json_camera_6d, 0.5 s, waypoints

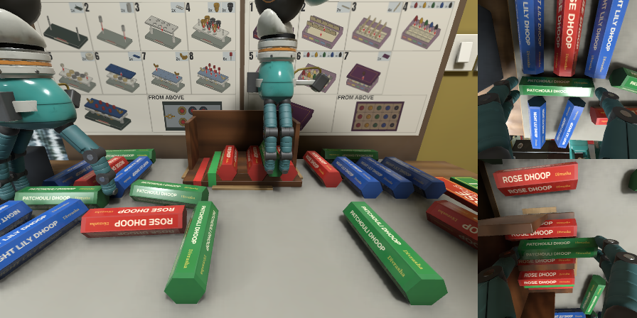R 60 -16 387, 1 93 36, -1 36 -93, 110, tips 0 -64 146, 12 63 147, -12 63 147. L -258 39 307, 0 94 35, 100 -1 1, 120, tips 0 69 146, 12 -68 147, -12 -68 147. Base. Head 0 21. Camera 192, 0 -94 -35
{"right": {"position": [0.060, -0.016, 0.387], "rotation": [1.000, -0.002, -0.011, -0.009, 0.357, -0.934], "gripper": 0.110, "thumb": [0.000, -0.064, 0.146], "index": [0.012, 0.063, 0.147], "middle": [-0.012, 0.063, 0.147]}, "left": {"position": [-0.258, 0.039, 0.307], "rotation": [-0.010, -0.354, 0.935, 1.000, -0.006, 0.009], "gripper": 0.120, "thumb": [0.000, 0.069, 0.146], "index": [0.012, -0.068, 0.147], "middle": [-0.012, -0.068, 0.147]}, "base": [0.000, 0.000, 0.000], "head": [0.001, 0.361]}

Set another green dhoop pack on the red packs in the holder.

{"right": {"position": [0.061, -0.017, 0.388], "rotation": [1.000, -0.002, -0.011, -0.009, 0.429, -0.903], "gripper": 0.115, "thumb": [0.000, -0.067, 0.146], "index": [0.012, 0.066, 0.147], "middle": [-0.012, 0.066, 0.147]}, "left": {"position": [-0.258, 0.047, 0.310], "rotation": [-0.011, -0.355, 0.935, 1.000, -0.006, 0.010], "gripper": 0.098, "thumb": [0.000, 0.057, 0.148], "index": [0.012, -0.059, 0.149], "middle": [-0.012, -0.059, 0.149]}, "base": [0.000, 0.000, 0.000], "head": [0.000, 0.358]}
